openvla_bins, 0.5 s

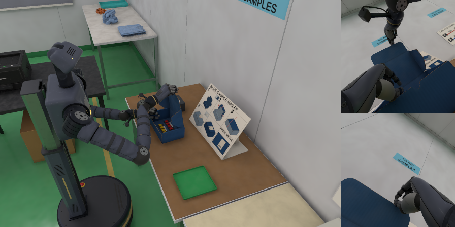R 31 -134 1504, 82 2 57, 32 -84 -43, 0, tips 14 43 123, 16 57 126, 7 43 74, -10 40 66, -21 39 59. L -86 18 1670, 89 36 28, -45 71 54, 0, tips 15 -37 124, 16 -57 126, 6 -44 75, -10 -40 66, -21 -39 60. Base. Camera 1131, 0 -79 -61

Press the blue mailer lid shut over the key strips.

115 157 146 145 119 90 38 129 123 128 128 128 128 128 128 128 128 128 128 128 128 128 128 128 128 129 128 128 14 128 128 128 128 128 128 128 128 128 128 128 128 128 128 128 128 128 128
